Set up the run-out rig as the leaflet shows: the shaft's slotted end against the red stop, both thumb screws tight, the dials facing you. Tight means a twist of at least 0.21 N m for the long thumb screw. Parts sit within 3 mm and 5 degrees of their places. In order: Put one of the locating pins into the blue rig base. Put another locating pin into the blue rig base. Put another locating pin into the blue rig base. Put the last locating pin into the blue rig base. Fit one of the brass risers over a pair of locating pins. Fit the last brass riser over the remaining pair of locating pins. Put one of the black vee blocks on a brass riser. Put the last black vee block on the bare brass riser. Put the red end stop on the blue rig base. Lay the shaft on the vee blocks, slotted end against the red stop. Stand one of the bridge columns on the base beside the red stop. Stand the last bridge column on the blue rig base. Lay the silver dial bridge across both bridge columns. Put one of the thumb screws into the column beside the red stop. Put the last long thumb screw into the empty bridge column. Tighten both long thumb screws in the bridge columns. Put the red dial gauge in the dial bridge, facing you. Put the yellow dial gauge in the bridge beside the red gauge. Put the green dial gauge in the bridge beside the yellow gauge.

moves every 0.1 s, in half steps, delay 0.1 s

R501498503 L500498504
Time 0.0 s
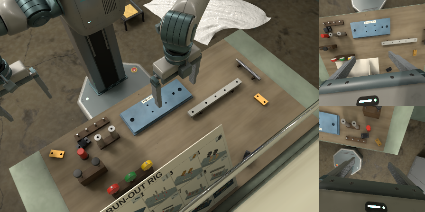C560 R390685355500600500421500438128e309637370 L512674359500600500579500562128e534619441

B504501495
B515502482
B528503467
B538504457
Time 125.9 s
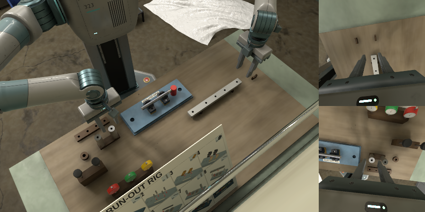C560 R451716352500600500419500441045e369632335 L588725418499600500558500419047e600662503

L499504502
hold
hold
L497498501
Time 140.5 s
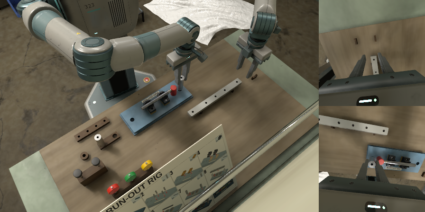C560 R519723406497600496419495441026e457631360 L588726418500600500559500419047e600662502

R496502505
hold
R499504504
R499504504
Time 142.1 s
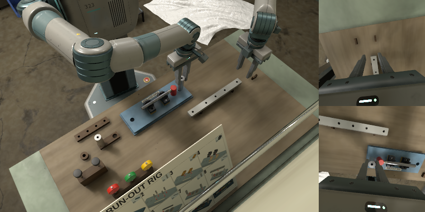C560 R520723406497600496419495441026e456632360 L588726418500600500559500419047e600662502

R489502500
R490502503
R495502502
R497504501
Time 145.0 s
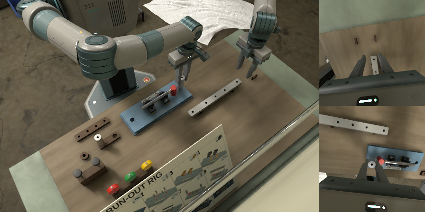C560 R520724407493600494419491442026e459632362 L587726418500600500559500419047e600662502

R498500506504502495500
R496500505501502498500
R499500504499500502500
R497500501499500504500
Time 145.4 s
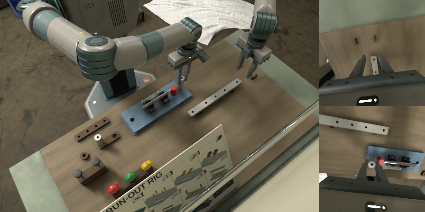C560 R520724407493600494419491442026e459632362 L588726418500600500559500419047e600662502

R496500499499500504500
R496502499
R496502499497500501500
R496506500
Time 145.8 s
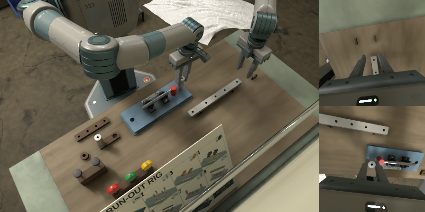C560 R520725407491599494419489442026e460632363 L588726418500600500559500419047e600662502

R496506500498500499500
R496508499501500498500
R496506499
R496506499503500499500
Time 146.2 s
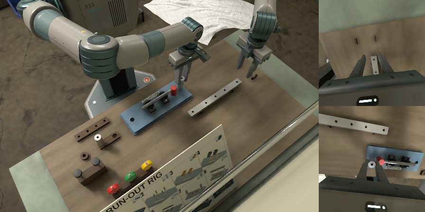C560 R520725407492599493419490442026e459633362 L588726418500600500559500419047e600662502

R497504501501500498500
R497504501501500498500
R497504501501500498500
hold
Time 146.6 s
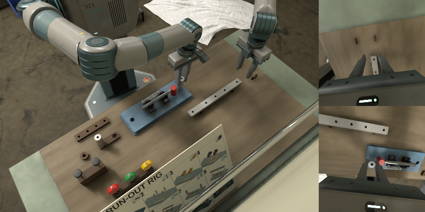C560 R520725407493600494419491442026e459633362 L587726418500600500559500419047e600662502

R497496501500500500500
hold
hold
hold
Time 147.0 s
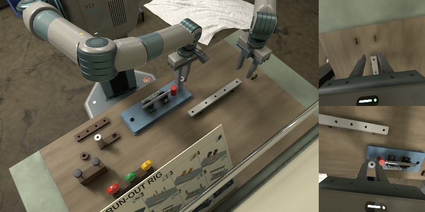C560 R520725407493600495419491442026e459633362 L588726418500600500559500419047e600662502

hold
R497498501500500500515
hold
hold
hold
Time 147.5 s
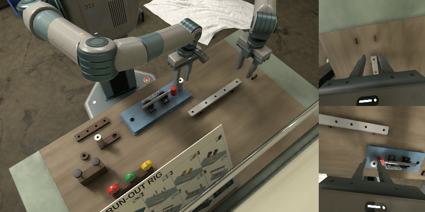C560 R520725407493600495419491442041e459633362 L588726418500600500559500419047e600662502

R497496501
R497486501501500498500
R497472501504500495500
R496456499505500491500
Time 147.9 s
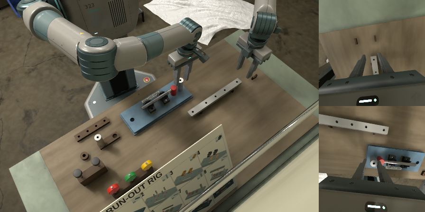C560 R520723407494600495419493442041e458632361 L588726418500600500559500419047e600662502

R488446493509500488500
R463454473
R437472452504500495500
R417486436
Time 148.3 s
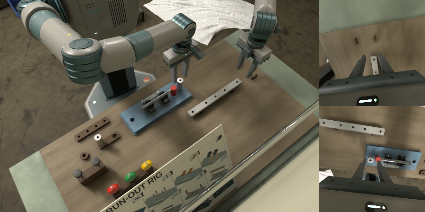C560 R514715402500600499418499442041e447628354 L588726418500600500559500419047e600662502

R407494430501500498503e403492441
R404496427e397492446
R402496426e395496451
R402496426501500503500e393502455
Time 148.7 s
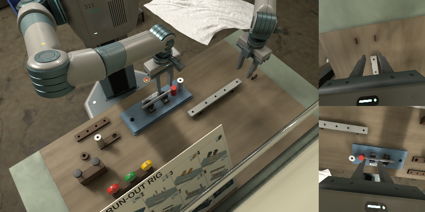C560 R498715389501600499419501442044e428626343 L587726418500600500559500419047e600662502

R402496426
R404496427
R403496429499498502500
R404496427e385508477
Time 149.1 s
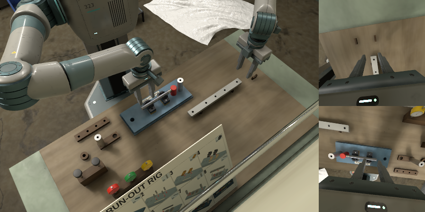C560 R480714375501600500419500442044e407628336 L588726418500600500559500419047e600662502

R402496426e382506485
R402496426e380508490
R404496427e380512495
R404496427e380512501
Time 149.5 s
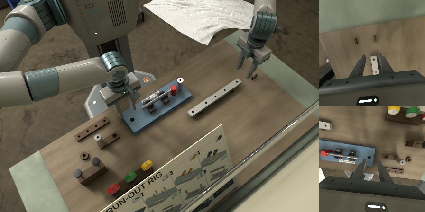C560 R463714361501600500419500441044e384629334 L588726418500600500559500419047e600662502

R404498427
R409496431
R415498436
R428502447
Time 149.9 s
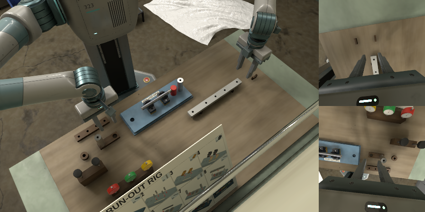C560 R446713348500600500419500441044e363632336 L587726418500600500559500419047e600662503

R445508460e446512512
R466512476
R483514487
R494510498
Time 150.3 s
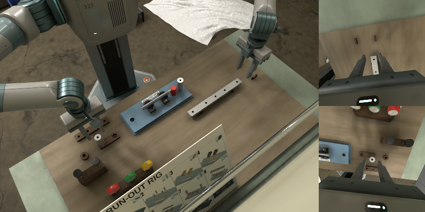C560 R439715343500600500419500441044e355634338 L587726418500600500559500419047e600662502

hold
hold
hold
hold
R499508502
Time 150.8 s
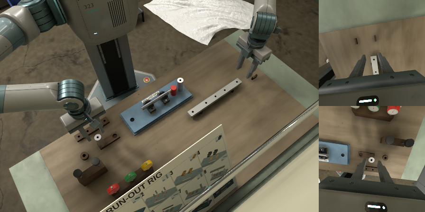C560 R439716343500600500419500441044e355635338 L587726418500600500559500419047e600662502

R499518502
R499530502
R499536502
R499540502
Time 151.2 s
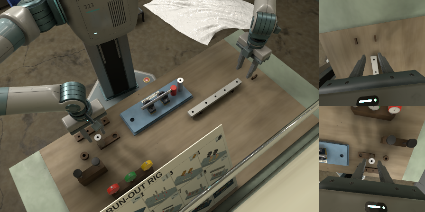C560 R439721343500600500419500441044e356637337 L587726418500600500559500419047e600662502

R497536501
R497530501
R499520502
R499510502
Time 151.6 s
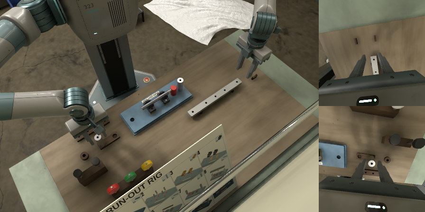C560 R439727343500600500419500441044e356641336 L587726418500600500559500419047e600662502

hold
R497500501
R497500501500498500472
hold
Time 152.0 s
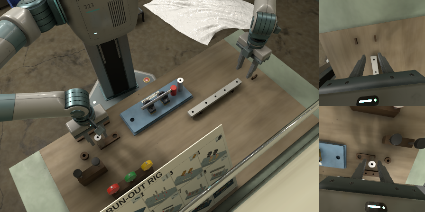C560 R439727343500600500419500441042e357641336 L587726418500600500559500419047e600662502

hold
hold
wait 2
R497486501 L494486498
R497474501 L486478491
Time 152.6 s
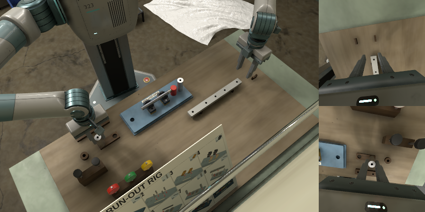C560 R439727343500600500420500441026e357641336 L587726418500600500559500419047e600662502

R499458502e496474505 L461478472
R504452506501500498500e502470505 L434490453
R519452518 L413500437
R538464536501500496500 L403506429
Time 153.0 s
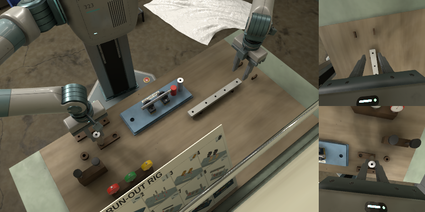C560 R440720344500600500419500441026e357636337 L578723410500600500559500419047e601663492

R562476556504500495500 L404508427
R578486570505500491500 L407508430
R587488580505500491500e585488485 L420510441
R585490580505500491500e590488489 L435512456
